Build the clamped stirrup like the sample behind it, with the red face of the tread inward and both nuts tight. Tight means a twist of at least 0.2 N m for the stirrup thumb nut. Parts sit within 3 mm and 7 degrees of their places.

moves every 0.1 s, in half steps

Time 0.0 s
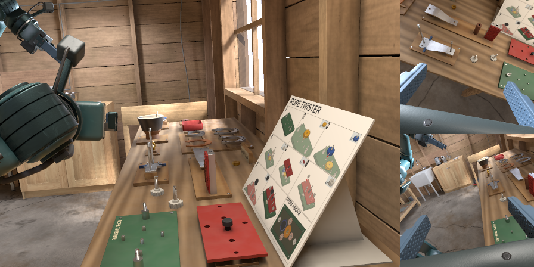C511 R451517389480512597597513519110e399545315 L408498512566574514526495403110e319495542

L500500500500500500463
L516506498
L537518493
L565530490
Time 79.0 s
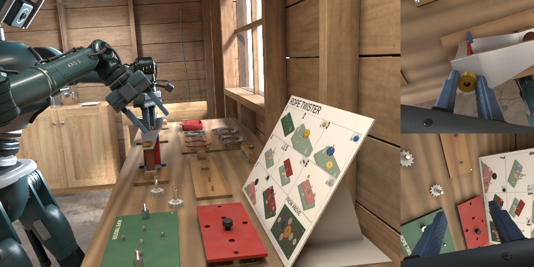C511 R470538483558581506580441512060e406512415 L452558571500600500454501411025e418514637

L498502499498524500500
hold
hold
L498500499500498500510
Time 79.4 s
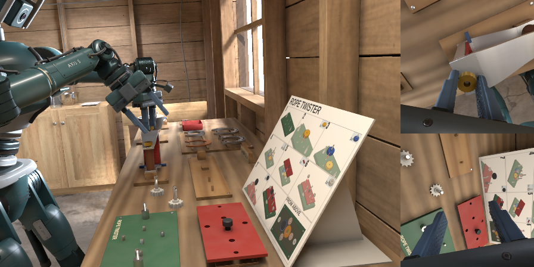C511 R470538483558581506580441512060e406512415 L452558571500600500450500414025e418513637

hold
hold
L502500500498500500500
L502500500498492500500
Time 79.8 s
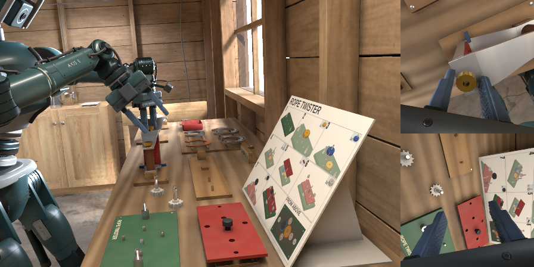C511 R470538483558581506580441512060e406512415 L452558571500600500451500413035e418513637

L500500502500450500500
L499498502500406502500
L499498502500388502500
L500500500500384502500
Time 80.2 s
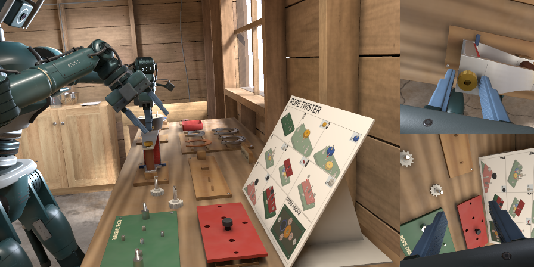C511 R470537483558581506580441512060e406512415 L452558571500600500518500402035e418514637

L500500500500382500500
L500500500500382500500
L500500500500382502500
L500500500500384502500e503500495
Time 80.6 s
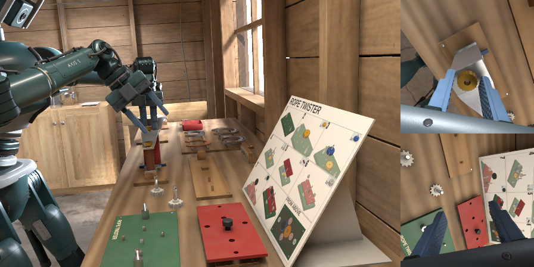C511 R470537483558581506580441512060e406512415 L452557571500600500588500453035e418516637

L500500500502384501500
L500500500500382502500
L500500500500384500500
L500500500500382500500e500500500
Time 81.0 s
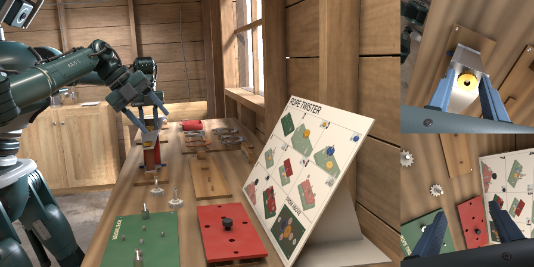C511 R470538483558581506580441512060e406512415 L452558571500600500592500539035e418517637

L500500500500382502500
L500500500500382502500
L500500500500384502500
L500500500500384500500
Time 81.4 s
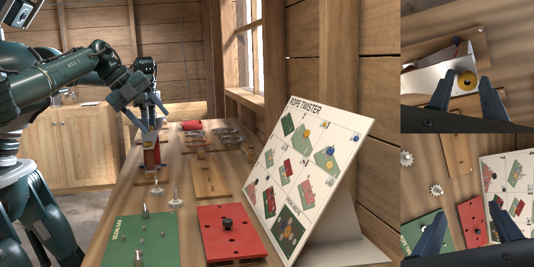C511 R470538483558581506580441512060e406512415 L452557571500600500527500596035e418517636

L500500500500384500500e500500500
L500500500500384502500
L500500500500384502500
L500502500500384502500
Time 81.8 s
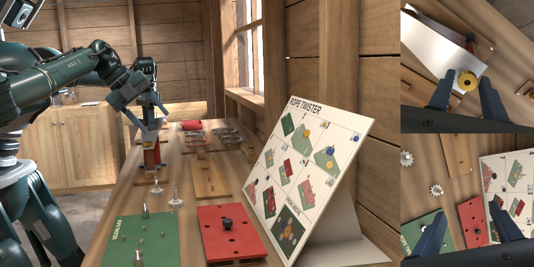C511 R470538483558581506580441512060e406512415 L452558571500600500442500582035e418518636

L500500500500382500500
L500500500500392500483
L500500500500432500500
hold
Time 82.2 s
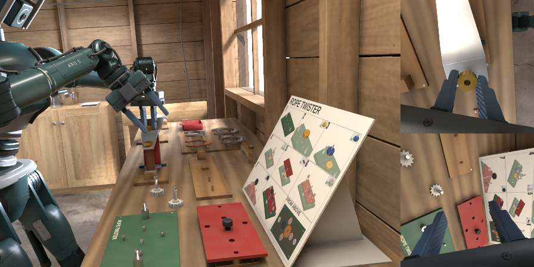C511 R470537483558581506580441512060e406512415 L452558571500600500405500531026e418520636

hold
L500500500500508500500
L500500500500550500491e500490502
L500500500500594500500
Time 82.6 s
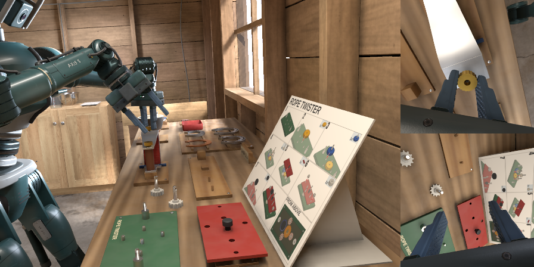C511 R470537483559581506580441512060e406512415 L452558571500600500417500555025e418519636

L500500500500612498500
L500500500500616498500
L500500500500618498500
L500500500500616498500
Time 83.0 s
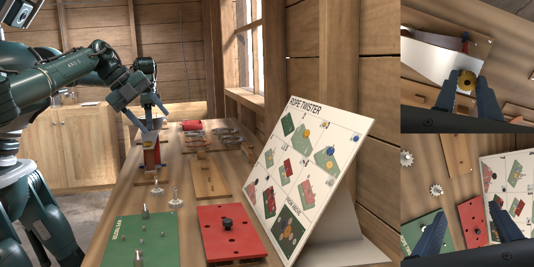C511 R470538483558581506580441512060e406512415 L452558571500600500490500599025e418518636

L500500500500616498500e500490502
L500500500498618500500
L500500500498618500500
L500500500500616498500
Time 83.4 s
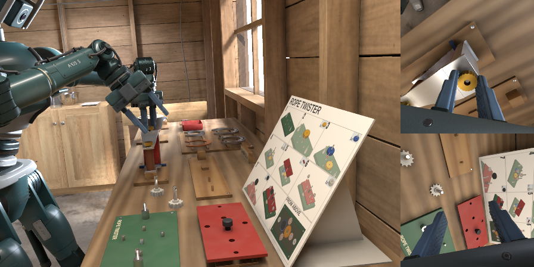C511 R470538482558581506580441512060e406512415 L452558571500600500572500569025e418517637

L500500500500616498500
L500500500500616500500e500490502
L500500500500616500500
L500500500500618498500
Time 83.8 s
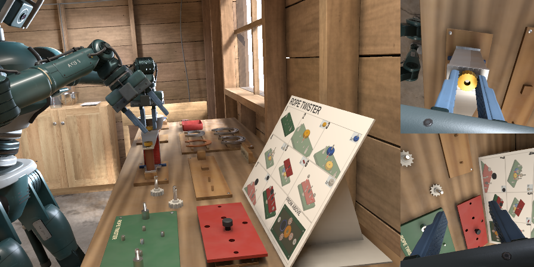C511 R470537483559581506580441512060e406512415 L452558571500600500599500489025e418515637

L500500500500618498500
L500500500498618499500
L500500500498618499500
L500500500500618498500e500490502
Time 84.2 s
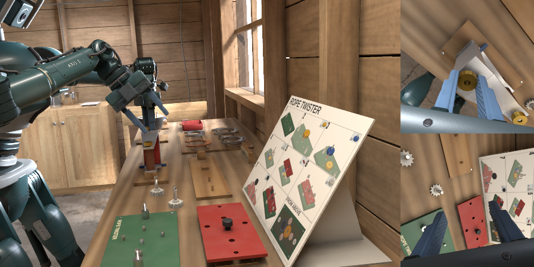C511 R470538483558581506580441512060e406512415 L452558571500600500552500415025e418515637

L500500500500616498500
L500500500500616498500
L500500500500618498500
L500500500498610499500
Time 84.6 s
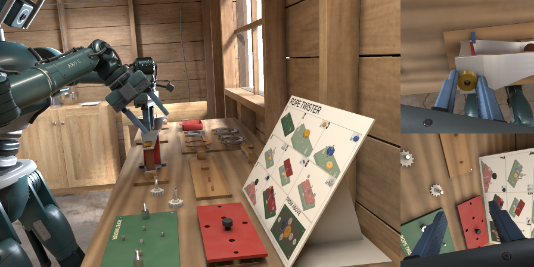C511 R470538483558581506580441512060e406512415 L452558571500600501467500406025e418514637

L500500500498568500500
L500500500500524500500
hold
hold
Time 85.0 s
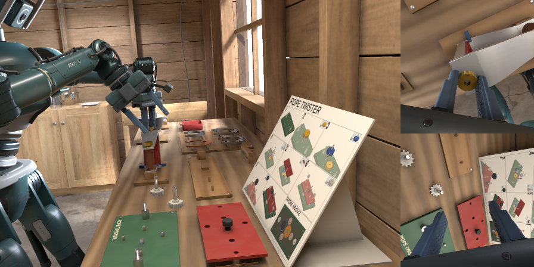C511 R470538483558581506580441512060e406512415 L452558571500600500449500414025e418514637

L500500500498498500510
L500500500498498500509
L500500500500500500500
hold
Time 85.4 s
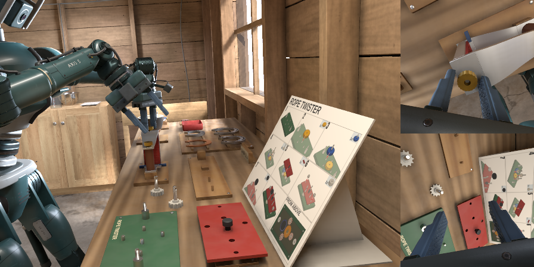C511 R470538483558581506580441512060e406512415 L452558571500600500449500414034e418514637

L500500500500492500500
L500500500500450500500
L500500500500406500500e500496500
L500500500500386502500
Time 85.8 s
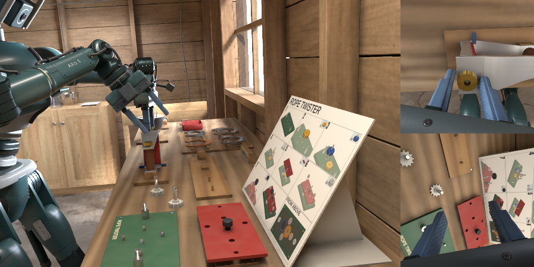C511 R470537483559581506580441512060e406512415 L452558571500600500495500400034e418514637

L500500500500382502500
L500500500500384502500
L500500500500384500500
L500500500500384500500
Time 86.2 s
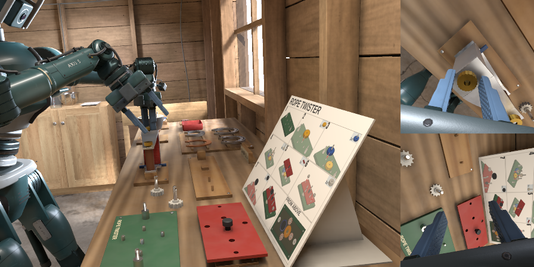C511 R470538483558581506580441512060e406512415 L452558571500600500575500433034e418515637

L500500500500384502500
L500500500500382502500e501498498
L500500500500382502500
L500500500500384502500
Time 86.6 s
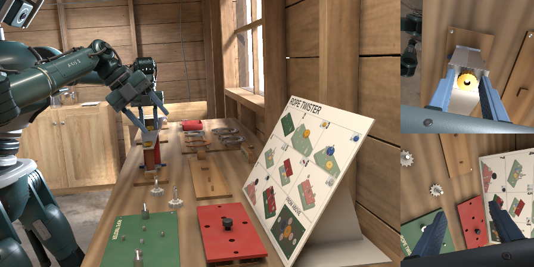C511 R470537483559581506580441512060e406512415 L452558571500600500598500518034e418516637

L500500500500384502500
L500500500502384501500
L500500500502384500500
L500500500500384500500e500500500
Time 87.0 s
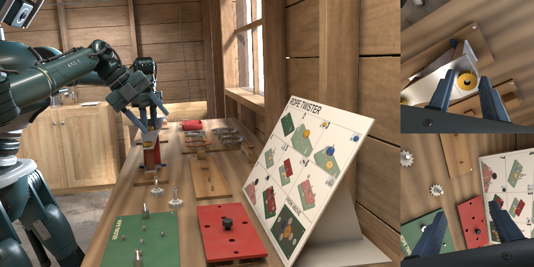C511 R470538482558581506580441512060e406512415 L452558571500600500549500587034e418517636

L500500500500382502500
L500500500500382502500
L500500500500384500500
L500500500500384500500
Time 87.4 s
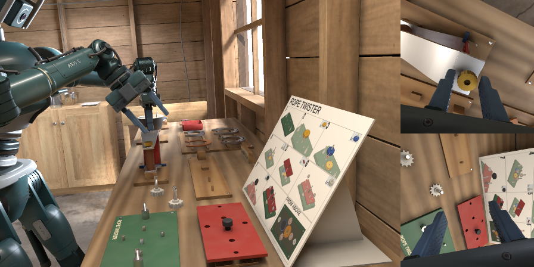C511 R470538483558581506580441512060e406512415 L452558571500600500462500593034e418518636

L500500500500382500500e500500500
L500500500500382502500
L500500500500390500483
L500500500500434500500
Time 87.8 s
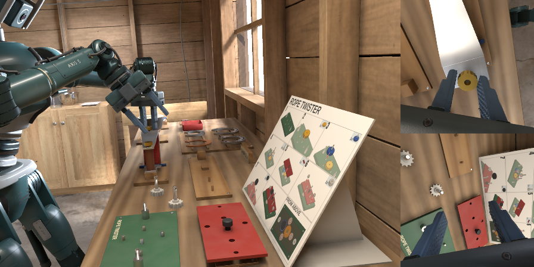C511 R470538483558581506580441512060e406512415 L452558571500600500406500535026e418519636

L500500500500478500500
hold
L500500500500508500500
L500500500500550500492
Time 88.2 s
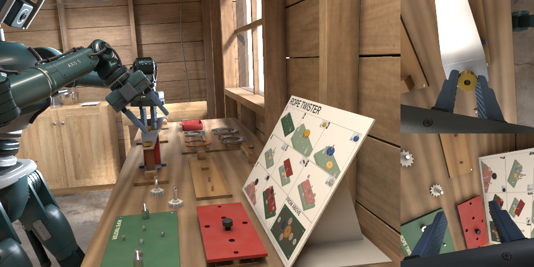C511 R470537483558581506580441512060e406512415 L452558571500600500408500538025e418519636

L500500500500594500500
L500500500500614500500
L500500500500616498500
L500500500498618499500e499486504
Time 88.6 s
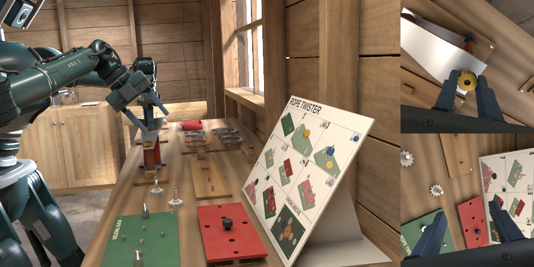C511 R470538483558581506580441512060e406512415 L452558571500600500468500595025e418519636

L500500500498618500500
L500500500500618500500
L500500500500616498500
L500500500498618499500
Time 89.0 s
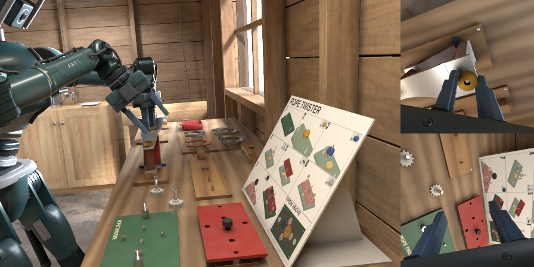C511 R470538483558581506580441512060e406512415 L452558571500600500554500584025e418517637

L500500500500618498500
L500500500500616500500
L500500500500616500500e500490502
L500500500500618498500
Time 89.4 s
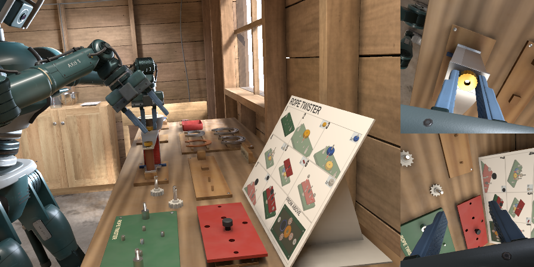C511 R470537483559581506580441512060e406512415 L452558571500600500599500510025e418516637

L500500500500618498500
L500500500500618498500
L500500500500618498500
L500500500500616498500
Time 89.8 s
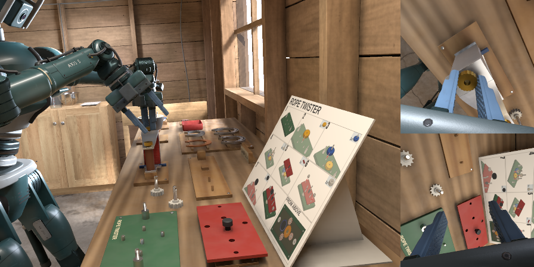C511 R470538483558581506580441512060e406512415 L452558571500600500570500428025e418515637

L500500500500616498500e499488504
L500500500498616499500
L500500500498618500500
L500500500500618498500
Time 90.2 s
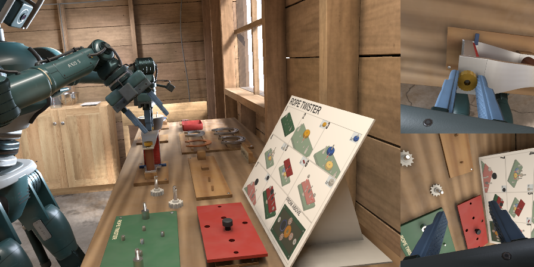C511 R470538483558581506580441512060e406512415 L452558571500600500488500401025e418514637

L500500500500610498500
L500500500500568500500
hold
hold
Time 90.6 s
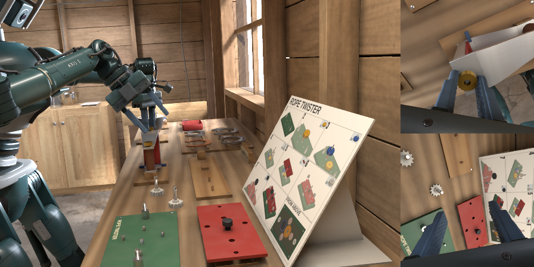C511 R470538483558581506580441512060e406512415 L452558571500600500449500414025e418514637

hold
L500500500500500500510
hold
hold
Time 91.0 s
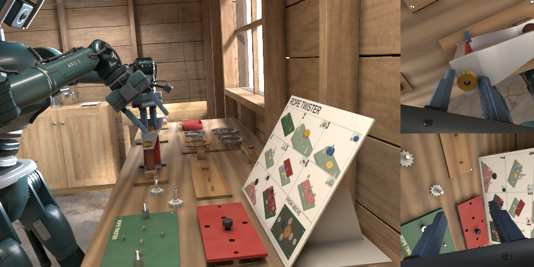C511 R470538483558581506580441512060e406512415 L452558571500600500449500414035e418514637

hold
L500500500500474500500
L500500500500428500500
L500500500500398502500
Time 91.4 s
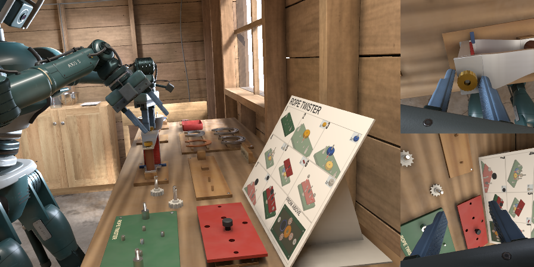C511 R470538483558581506580441512060e406512415 L452558571500600500483500401035e418514637

L500500500500390502500e500500500
L500500498500390500500
L500500500500386500500
L500500500500386500500
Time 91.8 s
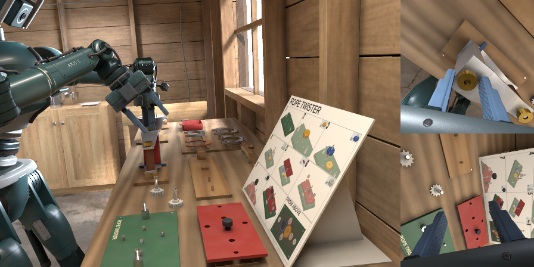C511 R470538483559581506580441512060e406512415 L452558571500600500563500422035e418515637

L500500500500388500500
L500500500500388502500e501500498
L500500500500388502500
L500500500500388500500
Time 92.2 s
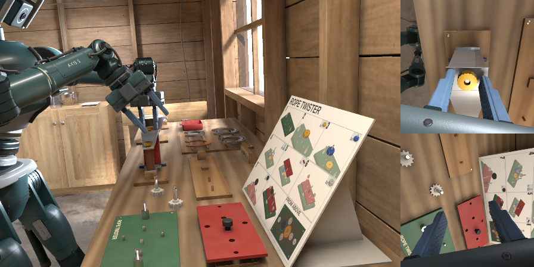C511 R470538483559581506580441512060e406512415 L452558571500600500600500497035e418516637

L500500500500388502500
L500500500500388502500
L500500500500386500500e500498500
L500500500500388500500
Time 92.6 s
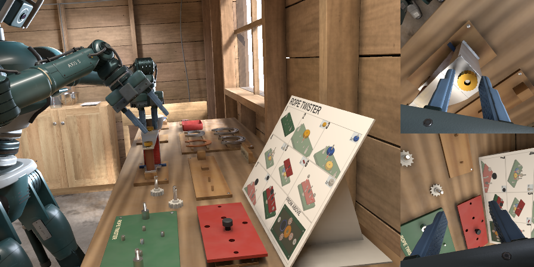C511 R470538483558581506580441512060e406512415 L452558571500600500567500574035e418517637

L500500500500388502500
L500500500500388502500
L500500500500388500500
L500500500500386500500
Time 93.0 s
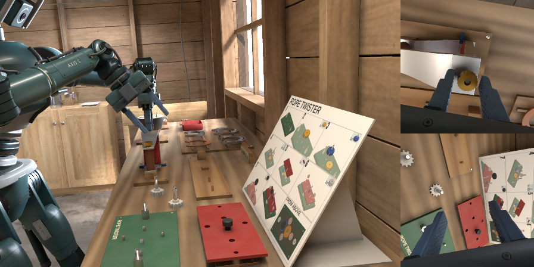C511 R470538483558581506580441512060e406512415 L452558571500600500488500599035e418518636

L500500500500388502500e500502500
L500500500500388502500
L500500500500388500500
L500500500500388500500
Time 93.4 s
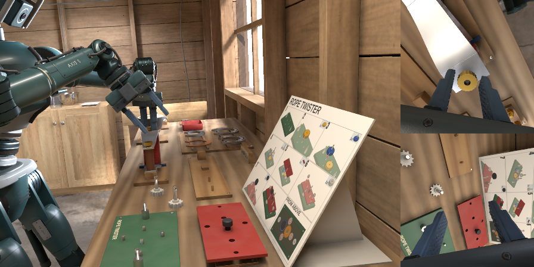C511 R470538483559581506580441512060e406512415 L451558571500600500417500555035e418519636

L500500500500388502500
L502500500500414500483e500502500
L500500500500458500500
hold
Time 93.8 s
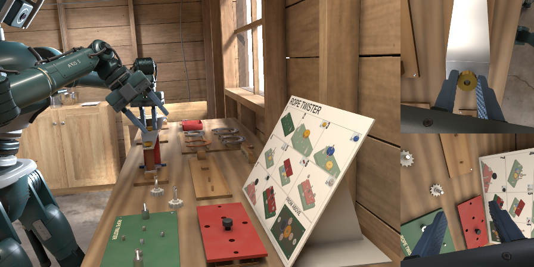C511 R470538483558581506580441512060e406512415 L452558571500600500400500508026e418520636

L500500500
L500500500500526500500
L500500500500572500491
L500500500500604498500
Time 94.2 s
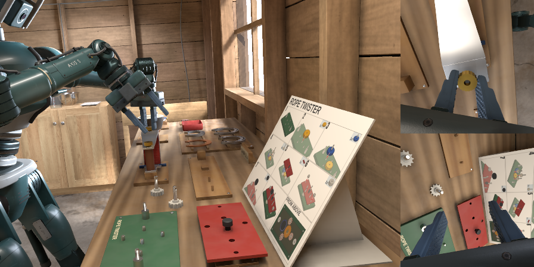C511 R470537483558581506580441512060e406512415 L452558571500600500409500543025e418520636

L500500500500612498500
L500500500500614498500e500490502
L500500500500612498500
L500500500498610499500
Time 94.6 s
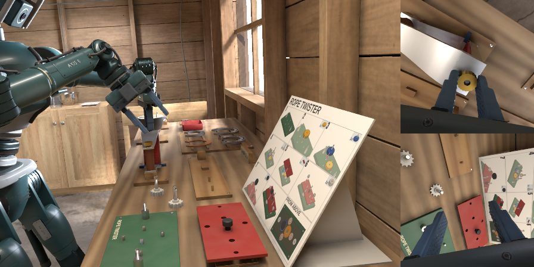C511 R470538483558581506580441512060e406512415 L452558571500600500473500596025e418518636

L500500500498612500500
L500500500500614500500
L500500500500614498500e500490502
L500500500498614499500
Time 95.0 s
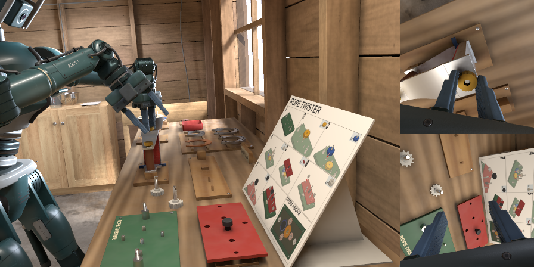C511 R470538483558581506580441512060e406512415 L452558571500600500556500583025e418517637

L500500500500612500500
L500500500500612500500
L500500500500614498500
L500500500500612498500e500488502
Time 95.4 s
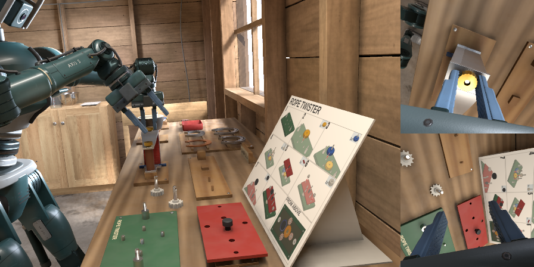C511 R470538483558581506580441512060e406512415 L452558571500600500599500512025e418517637

L500500500500614498500
L500500500500614498500
L500500498500612498500
L500500498500612498500
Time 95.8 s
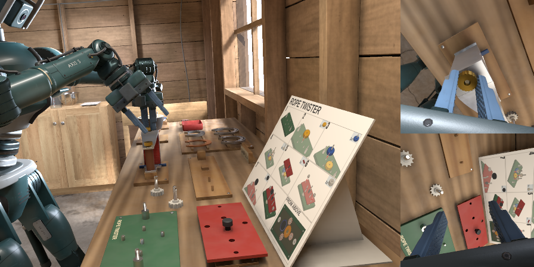C511 R470538483558581506580441512060e406512415 L452558571500600500574500433025e418515637

L500500498498614499500
L500500500498614499500
L500500500498612499500e499492502
L500500500500612498500
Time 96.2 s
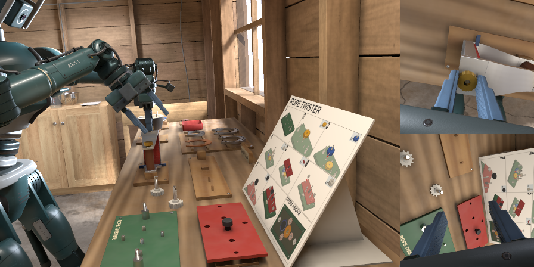C511 R470537483559581506580441512060e406512415 L452558571500600500496500400025e418514637

L500500500500612498500
L500500500498586500500
L500500500500540500500
L500500500500510500500
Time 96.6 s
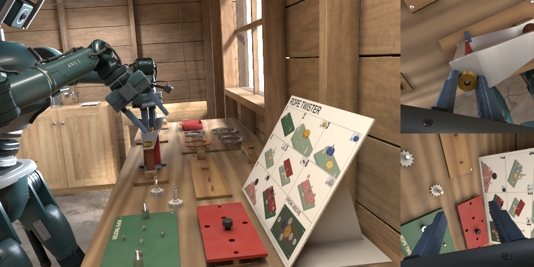C511 R470538483558581506580441512060e406512415 L452558571500600500449500414025e418514637

hold
hold
L500500500500500500510
hold
hold
